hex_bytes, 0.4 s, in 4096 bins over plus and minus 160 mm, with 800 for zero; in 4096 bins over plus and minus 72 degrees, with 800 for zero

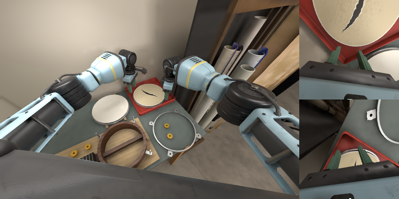R 108 469 452, 0 100 0, -29 0 -96, 53. L -114 468 513, 0 100 0, -29 0 -96, 52. Base. Camera 501, 0 75 66, 100 0 0

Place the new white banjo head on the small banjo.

7899DB6628058007FE0027509D26738007FE7FC008800800800
